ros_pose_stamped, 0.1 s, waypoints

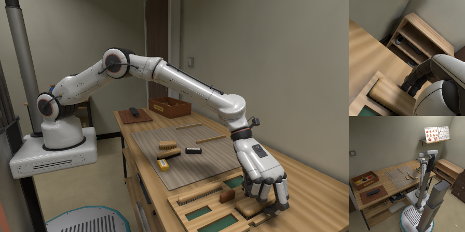R 635 -571 36, 0 1 -100, 6 -100 -1, 56, tips 21 28 177, 34 105 178, 9 105 178, -14 58 89, -31 56 80. Base. Camera 206 -870 440, 40 87 -29, 91 -41 1
pose: {position: {x: 0.6346, y: -0.5713, z: 0.0356}, orientation: {x: -0.999, y: -0.031, z: 0.000, w: 0.004}}
gripper: {position: 0.0560}
thumb: {thumb_x: 0.0208, thumb_y: 0.0277, thumb_z: 0.1767}
index: {index_x: 0.0338, index_y: 0.1047, index_z: 0.1777}
middle: {middle_x: 0.0091, middle_y: 0.1051, middle_z: 0.1780}
ring: {ring_x: -0.0138, ring_y: 0.0581, ring_z: 0.0888}
little: {little_x: -0.0310, little_y: 0.0564, little_z: 0.0801}
base: {forward: 0.0000, left: 0.0000, turn_left: 0.000}

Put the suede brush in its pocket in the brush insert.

pose: {position: {x: 0.6342, y: -0.5719, z: 0.0461}, orientation: {x: -1.000, y: -0.028, z: 0.003, w: 0.002}}
gripper: {position: 0.0565}
thumb: {thumb_x: 0.0209, thumb_y: 0.0274, thumb_z: 0.1767}
index: {index_x: 0.0337, index_y: 0.1046, index_z: 0.1777}
middle: {middle_x: 0.0091, middle_y: 0.1057, middle_z: 0.1780}
ring: {ring_x: -0.0138, ring_y: 0.0581, ring_z: 0.0918}
little: {little_x: -0.0300, little_y: 0.0564, little_z: 0.0821}
